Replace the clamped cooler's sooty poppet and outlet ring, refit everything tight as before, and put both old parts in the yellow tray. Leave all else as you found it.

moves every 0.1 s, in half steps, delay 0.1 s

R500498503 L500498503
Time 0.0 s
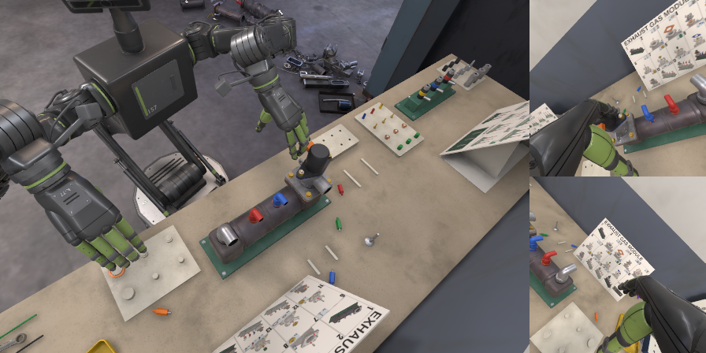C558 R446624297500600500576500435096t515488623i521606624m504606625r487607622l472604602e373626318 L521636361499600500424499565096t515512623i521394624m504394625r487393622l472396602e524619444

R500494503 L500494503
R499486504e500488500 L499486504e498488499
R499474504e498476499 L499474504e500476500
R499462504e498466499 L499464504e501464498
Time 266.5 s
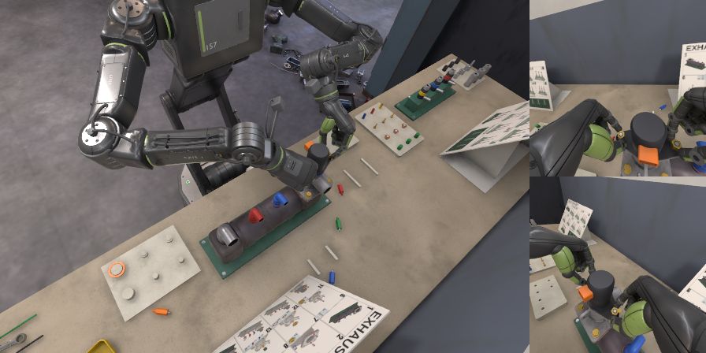C558 R537651348518590540591500459003t515534624i515560626m507544574r491540566l479540559e431621344 L557651365482590460409500541003t515466624i515439625m507457574r490460566l478461559e589628453

Rt500503499i501494498m500500497 Lt501494498i501505498m500500497r500500497l501499497
R497498503500502500500m500500497r500500497l500500498 L499498502500502500500t501493498i501506498m500500497
R495498503500526500500t501504499m500500497l500500498e492504501 L500498500500526500500t500493498m500500497r500500497l500500497
R492498504500556503500m500500497 L503500500500558500500m500500497r500500497l500500498
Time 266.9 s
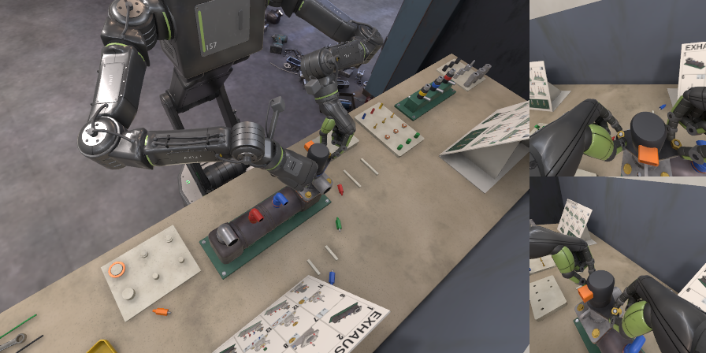C558 R537651348521590538588500452002t515534624i516559625m507544570r491540561l479540555e430622344 L557651365479590462412500548001t515465624i516440625m507457571r490460563l479460556e590628455

R492498507500574503500t501504499i501493498m500500497r499501498l500501498 L504500498500576500500m500500497r500500497l500500498
R494500508500584500500t500504499i501492498m500500497 L503500497502584501500m500500497r500500497l500499498
R494500508498586499500r500501498l500501498 L502502494502586501500e516474531
R494498508498584499500m500500498r500501498 L502502494500584500500t501495499m500500497r500499498l500499498
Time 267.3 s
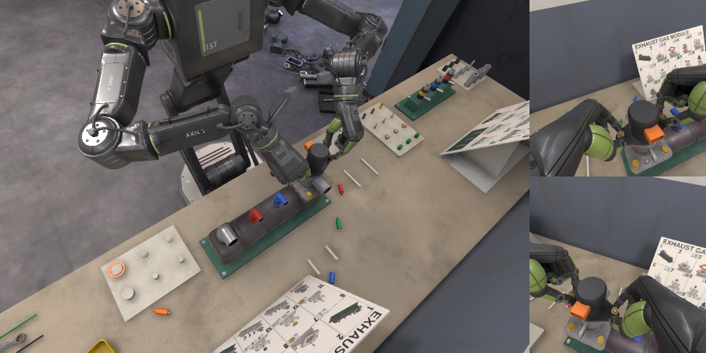C558 R537651349537590523552501415002t515535623i516560626m507544566r490541560l478541554e431622344 L558651365462590479449499586001t515464624i516440625m507457568r490460560l478460554e594626464

R494498508499578502500t500503499i501494498r500501499 L501500496498574499500t501496499i501504499m500500498r500499499
R495498506499548502500t500501500i500498500m500500501r500500501l500500501 L498500496497546500500t500498500i500501500m500500501r500500501l501500500
Rt500499500i500502500m500500501 Lt499500500i499498500l500501501
R496498502500502500500t500497500i499504500 Lt499502499i499496500
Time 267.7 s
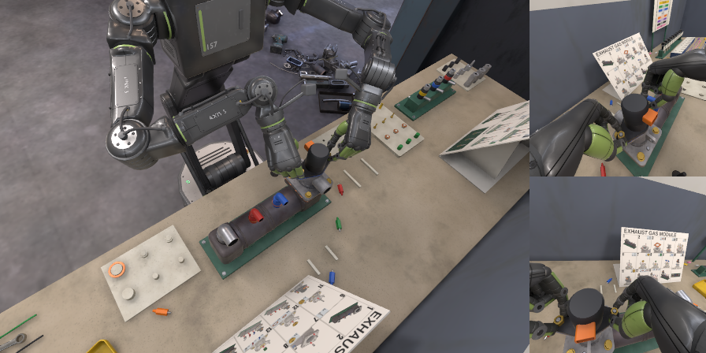C558 R537651349544590504510500401003t515534624i516560626m507544566r490541559l478541554e443625346 L558651364456590495490500600003t516466625i516440625m507457567r490460559l479459553e595623463

Rt500497500 L496498502t499502499
Rt500498500 Li500499500
R499498502t500498500i500502500m500500502r500500502l500500501 Lt500502500m500500501r500500501l500500501
Rm500498504r500498503l501498503 Lt500503500i500499500m500500502r500500502
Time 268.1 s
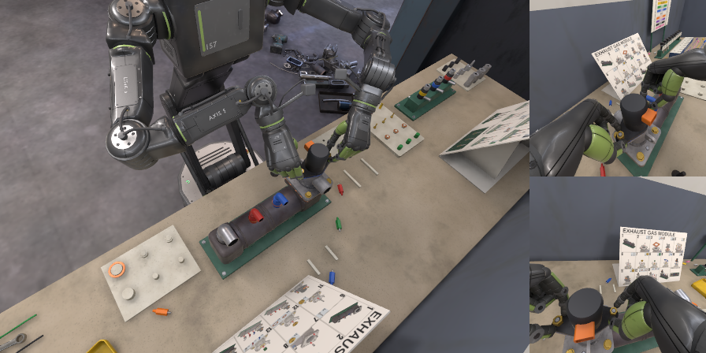C558 R536651349544590504510500400007t515532624i515563626m507544566r490541560l478541554e443625346 L558651364456590495490500599006t515468624i515437625m507457568r490460560l478460554e595623463

R499498502500494500500t500498501m500499504r500498503l501499504 L497498503500496500500t500503501m500501503r500500504l500500502
R498498499500466500500m500499504r500499503l500499504 L496498505501468498500i500499501m500501503
R499498494502436501500l500500502 L497498507501436498500m499501503r500499503l501500502e503504513
R499498494502420501500t500499500m499500502l500500502 L494496508500420500500r500500502
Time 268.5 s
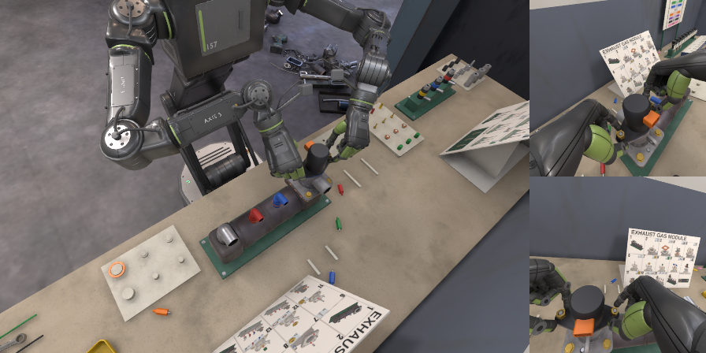C558 R537651349540590515534501406009t515529625i515565626m507542572r490539564l478539559e436624345 L558651365459590486466499594010t515471625i515435626m507458571r490460564l478460556e595623465

R501496496501414498500m499501502r500501501 L492496507499414502500m500499502r500500502l500500502
R504496495500414497500r500501501e468478495 L492496504497414500500i499500500l500500502
R505496494500420497500m500501502r500501501 L495496503498418499500
R504494495501432496500t500505500i500494500r500500501 L495496503500432500500t500494500i500506500m500499501l501501502
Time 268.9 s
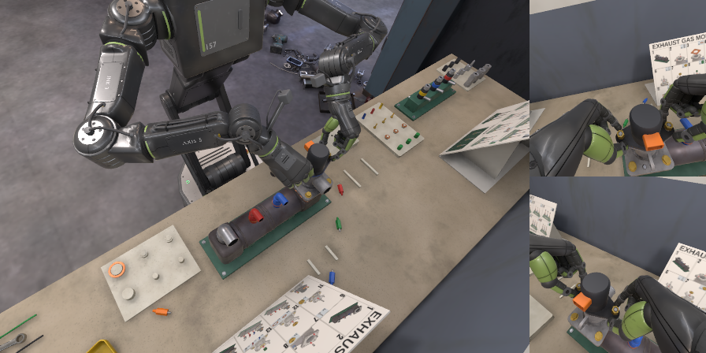C558 R537652348523590536583501444011t515529624i515565626m506543574r490540565l479539560e430620344 L557651365475590464417500556010t515471625i515435626m507457573r490460566l478460558e592626458

R504494501501460496500 L495498503500462500500
Rt500505500 L497498503t500498499i500503499
R499498504t500503499i501496499 Lt500498500i500503500
R496498505500510500500t500506498i501492497m500500497r500501498l500500498 L499498504500510500500
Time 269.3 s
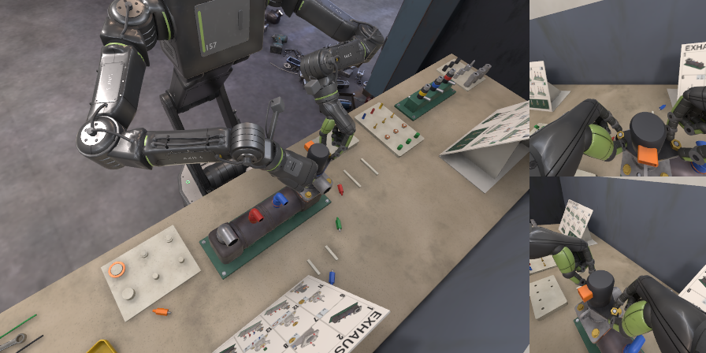C558 R537651348518590540591500459004t515533625i515560626m506544574r490540566l479539560e431620344 L557651365482590460409500542004t515467624i515439626m507456574r490460566l479461560e590627453

R493500505500538503500r500500497e490510502 L502500501500538500500t500496499i501506498l500500499
R492500507500564503500t501506499i501492498m500500497l501500497e492528507 L504502498503566500500m500500497r500500497l500500498
R492500507499580502500t501505499m500500497r500500497e508536509 L504500498503580500500l500500497
R494500508499588502500m500500497r500500497l501501498 L503500497500584500500t500495499i501505499m500500497r500500497
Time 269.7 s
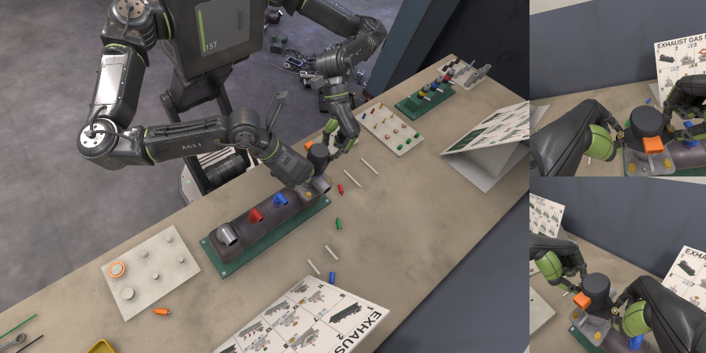C558 R537651349532590530567501426001t515536624i516560626m506544571r490540563l479539557e430625345 L558651365467590472434499575003t515466624i516440625m507456572r490460564l479461558e594625462

R494500508500586500500m500500497r500500497l500500498 L503500497500584500500t500494498i501508498m500500497r500500497l501500497e512474520
R494498508498582499500t500504499m500500497r500500497l500500498 L501498496500580500500m500500497r500500497
R495498506497568500500t500502499i501495498m500500499r500500499l500500499e565500506 L499500494499566502500t500497499i501505499m500500499r500500499l500500499
R496498505499538502500t500501500i500499500m500500501r500500501l500500501e542492503 L497500497499536502500t500499500i500501500m500500501r500500501l500500501
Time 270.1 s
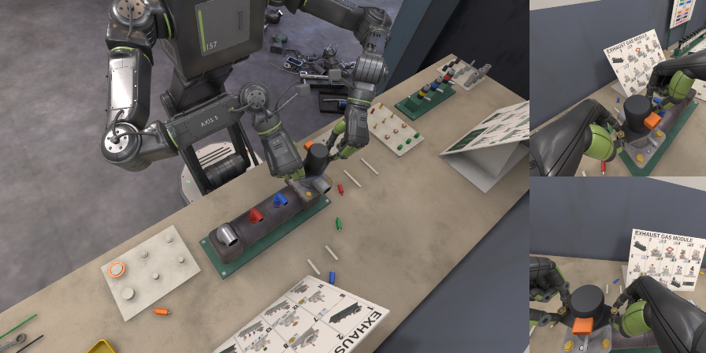C558 R537651349544590506515500401002t515535624i516559626m506544567r491540559l479540554e442627346 L558651364457590494486500599002t515466624i516441625m507456569r491460561l479461555e595621464

Rt500499500i500502500m500500502 Lt500501500i500497500m500500502r500500502
Rt500497500i499504500 Lt500503500i499494500
Rt500495500i499506500m500500501r500500501l500500501 Lt500504500l500500501
Ri499505499m500500502r500500502l500500502 Lt500503500
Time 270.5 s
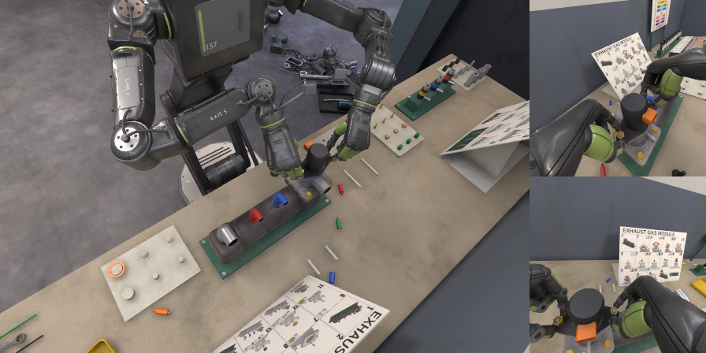C558 R536651349543590504509500400006t515533624i515562626m506544569r491540561l479540556e444627346 L558651364457590496490500600006t515468624i516438625m507456571r491460563l479461556e595621463

Ri500502500m500499503l500499502 Li500497500
Rm500499503r500500502l501499502 Li500496500
R500498500500488500500m500500502r500500502l500500502 L499500502500488500500
R500498497501458498500m500500502 L498500506500460500500i499496501e500514513
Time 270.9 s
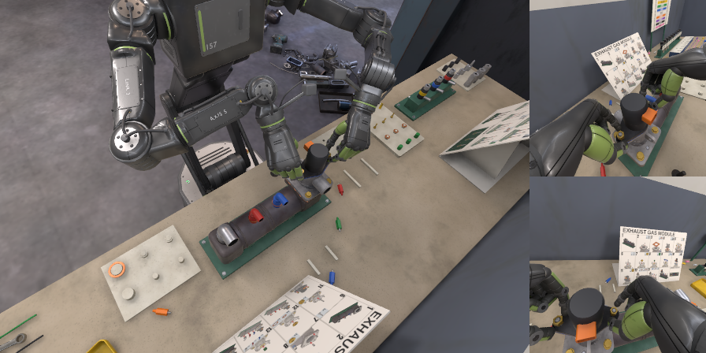C558 R537651349543590506513500401010t515529624i515566626m507543573r491540564l479539558e443627346 L558651364457590494487500599010t515470624i516435625m507456571r491460563l479461557e595621464

R498498496501432498500r499500502l500500501 L495498509500434500500e494534511
R498498496500420500500 L492494507500420500500i499500500e488536493
R501496496501414498500 L492494507500414500500i500502500m500500502r500500501l500500501
R505496494500416497500e477476494 L493494505498416499500t500501500r500500502l500500502
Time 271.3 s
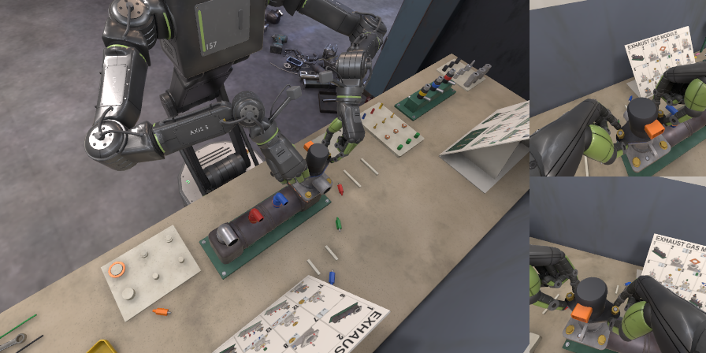C558 R536652349532590529564502423010t515529624i515565626m507543574r490540565l479539559e431624345 L557651365466590473436499577011t515470624i515433626m507456571r491460563l479461557e593628463

R505496494500420497500e499478494 L495496503498420499500
R504494495501438496500t500505500i500493500e513490497 L495496503498436499500t500496500i501506500m499500502r499500502l500500502e478498441
R503494500501468496500 L496496502498468499500t500496500i501507500
L497496503t500496500
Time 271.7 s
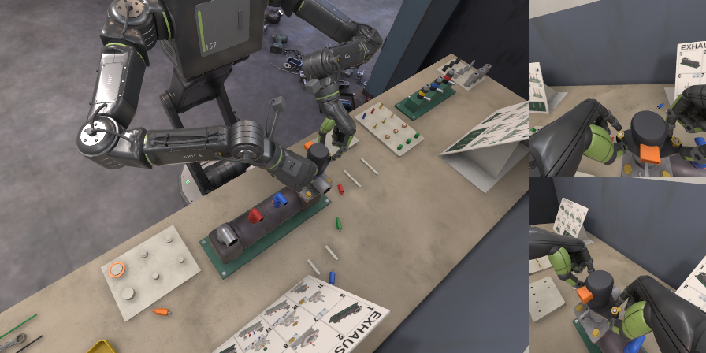C558 R537651348518590540591500458005t515533624i515561626m507543574r490540565l479539559e431621344 L557651365482590460409500542006t515468624i516439626m506456574r490460565l478461559e589628453

Ri501495499 Lt499500500i500503499
Rt500505498i501492497m500500498r500501498l500500498 Lt500496499i501507498m500500499r500499499l501500499
Rt501506498i502491497m500500497r500500497l501500497 Lt500495499m500500497r500500497l501500497
R496498505499514502500t501507498i502491497m500500497e499506502 L499498502502514501500t501496499
